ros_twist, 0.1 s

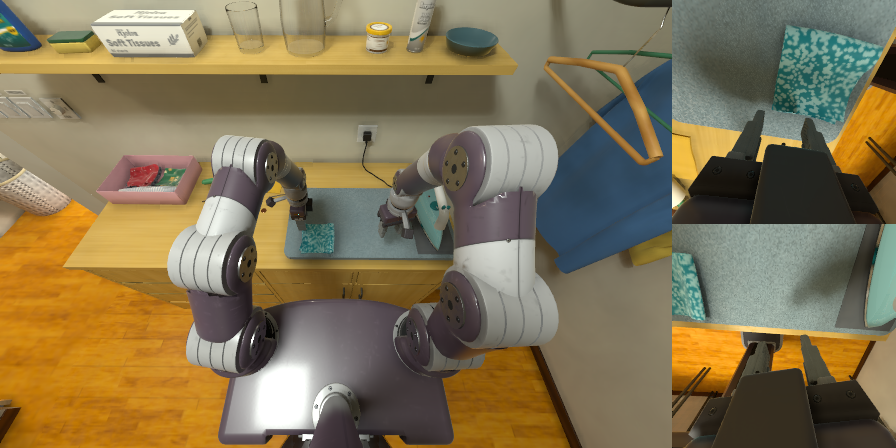R 383 -173 1056, 0 0 -100, 26 -97 0, 46. L 476 125 974, 0 0 -100, -100 0 0, 54. Base. Head 0 57. Camera 12 0 1674, 54 0 -84, 0 -100 0

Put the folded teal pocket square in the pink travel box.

right_twist: {linear: {x: 0.000, y: 0.000, z: 0.000}, angular: {x: 0.00, y: 0.00, z: 0.00}}
right_gripper: {position: 0.046}
left_twist: {linear: {x: -0.001, y: -0.024, z: -0.010}, angular: {x: 0.00, y: 0.00, z: 0.00}}
left_gripper: {position: 0.050}
cmd_vel: {linear: {x: 0.000, y: 0.000}, angular: {z: 0.00}}
head: {pan: 0.00, tilt: 0.00}
